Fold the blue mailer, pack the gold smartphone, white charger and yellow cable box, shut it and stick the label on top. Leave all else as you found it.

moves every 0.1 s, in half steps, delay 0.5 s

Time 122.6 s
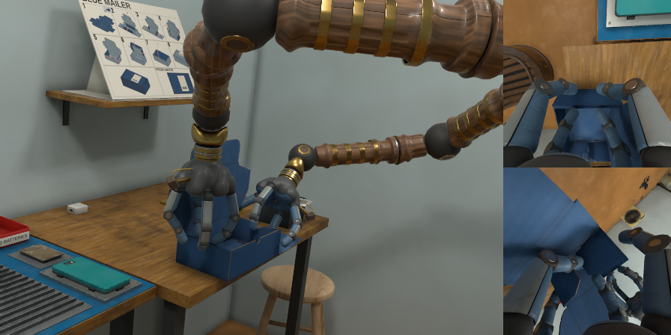C512 R514614588459561433468421448029t500477677i587500679m500526676r407500680e645548640 L481603538500600502402501479056t500537679i537500679m500462678r461499679e494486444

R544448542505498502500i506500500e541468525 Lr498503502
R552452540510496506500i506500500e550466525 Lm495495504
R556466540517492511500i505500500e559472520
R561480540522488515500e562480514
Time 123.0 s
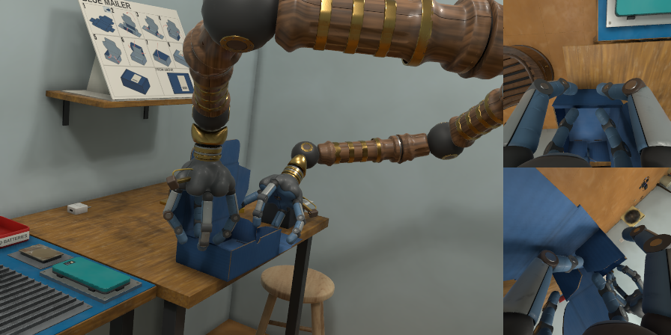C512 R517612592459561433468421448029t500477677i595500679m500526676r399500679e647548641 L481603538501600502402501480055t500537679i537500679m500462678r461499679e494486444

R561488540526486518500e565482510 Lr498503501
R561492540528486517500e567482506 Lm495493503
R562490539528488517500e570482503
R562490539528488517500e572484499
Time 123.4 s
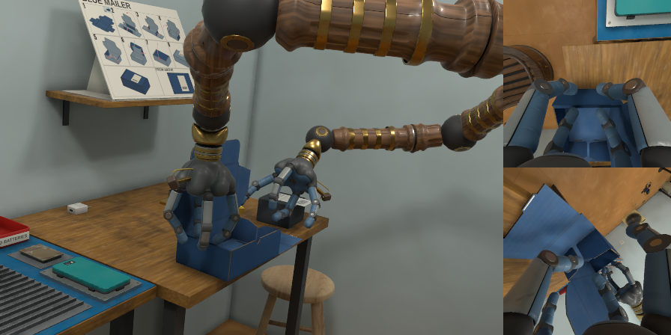C512 R527602601458564436472424442029t500477676i603500679m500526676r395500679e658542646 L481603538500600502402501480055t500537679i537500679m500463679r462500679e494486444

R562490539528486517500e571486495
R553492535525488516500e562488493 Lm495492503
R539494524519492510500
R524496514512496505500
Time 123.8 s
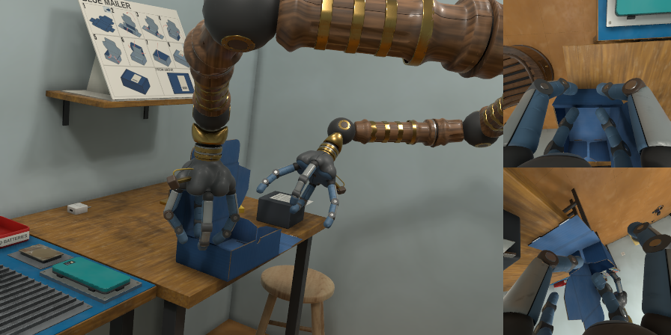C512 R541599611454570446488434426029t500477676i605500679m500526676r395500679e674537648 L481603538501600502402501480054t500537679i537500679m500463679r462500679e494486444

R510498506 Lm495492504
hold
hold
Rt500492502i495500500m500504503r504500500 Lm494492504
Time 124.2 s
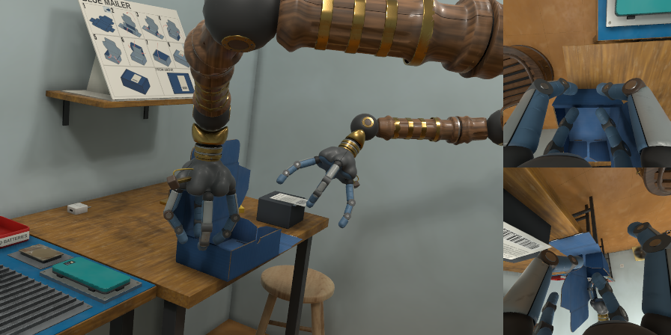C512 R553598620449574456502450414029t500477676i605500679m500526676r395500679e691534647 L481603538500600502402501480055t500537679i537500679m500463679r462500679e494486444

Rt500481503i483500504m500513503r517500504
Rt500482502i480500504r520500504 Lm494491504
Ri480500503m500511501r520500503
Ri480500502m500507501r520500502
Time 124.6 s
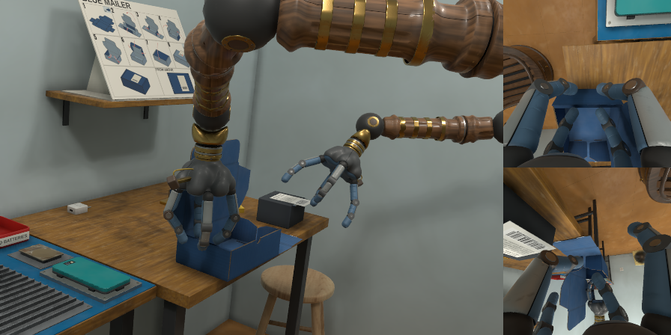C512 R555597621448575458504453412029t500477676i605500679m500526676r395500679e695533647 L481603538500600502402501480055t500537679i537500679m500463678r462500679e494486444

Ri480500501r520500501
Ri480500500r520500500
Ri480500499m500501500r520500499
Ri480500498r520500498 Lm494490504
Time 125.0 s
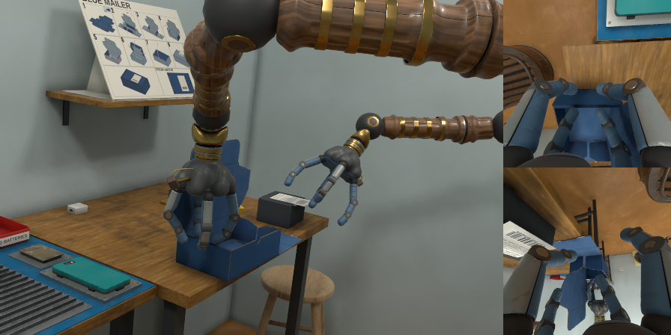C512 R555597621449575458504453412058t500459679i588500683m500537678r411500683e695533647 L481603538500600502402501480055t500537679i537500679m500463679r462500679e494486444

Ri482500497r518500497
Ri487500497r513500497
Ri492500497r508500497
R501502497499500503500
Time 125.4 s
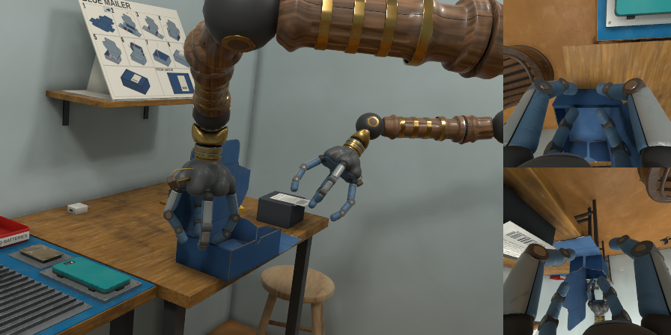C512 R555597621449575458504453412064t500458679i565500684m500542679r435500684e695533647 L481603538500600502402501480055t500537679i537500679m500463679r462500679e494486444

R505514493497502506500
R511528487492506511500
R518548479487510518500 Lm494490504r498504501
R522566474482514526500e562600413
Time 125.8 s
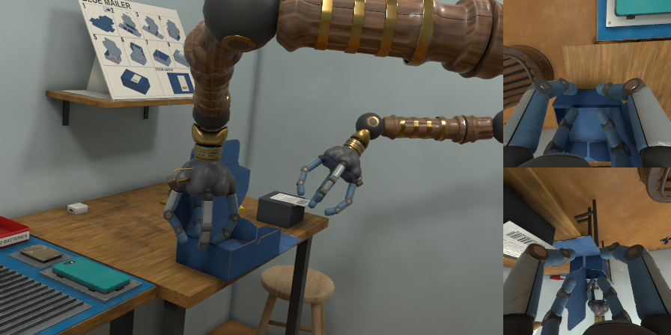C512 R555597621449575458504453412065t500458679i545500680m500542679r455500680e695533647 L481603538500600502402501480055t500537679i537500679m500463679r462500679e494486444

R525572470480516529500e560608394
R523574471481516529500e548604384
R514580472485512522500e525578409 Lm494489505
R505586477488508516500e502540453
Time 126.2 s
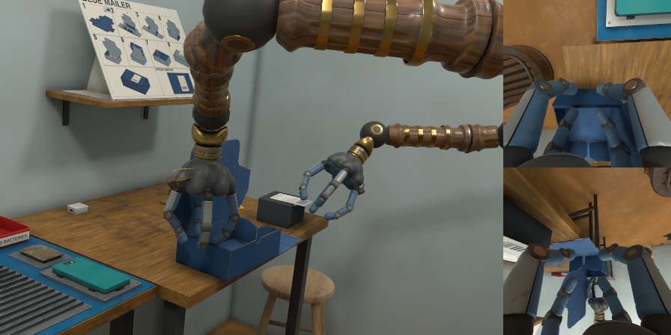C512 R557602619442569456505449414065t500458679i542500679m500542679r457500679e699538643 L481603538500600502402501480055t500537679i537500679m500463679r462500679e494486444

R496594484495506507500e481524483
R487594489e466532484
R473568480e459532488
R462536473e461520499 Lr499502501
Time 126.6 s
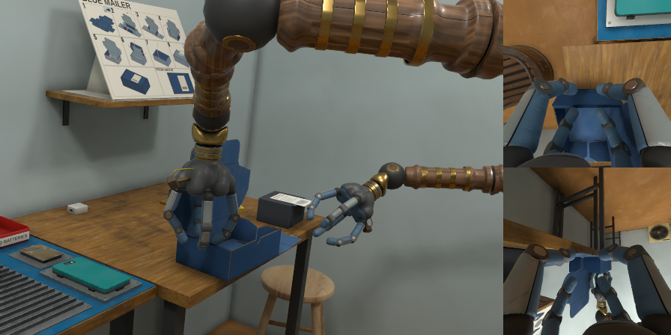C512 R561617614425548455507438422065t500458679i542500679m500542679r457500679e712561620 L481603538500600502402501480055t500537679i537500679m500463679r462500679e494486444

R464500472502500499500e473504513
R472472479e487488523
R486450487501500497500e501470536
R494434494503500496500e510456547 Lr499501501
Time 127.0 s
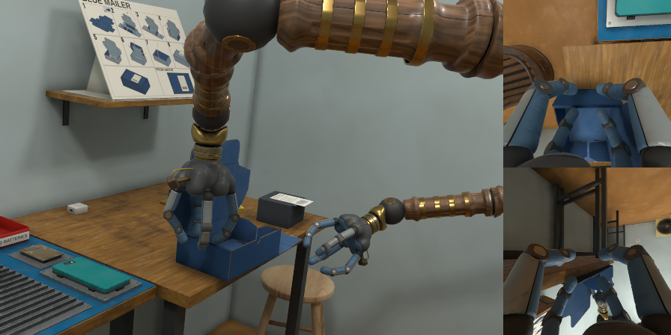C512 R559637610421542456508436424065t500458679i542500679m500542679r457500679e709570612 L481603538501600501402501479055t500537679i537500679m500463679r462501679e494486444

R496426493505498493500r500501500e506444561
R494426489506496490500e496432571 Lm494489504
R491428487508490486500r500502500e476416584
R485432485512486484500e458420580 Lm494488504r498500501
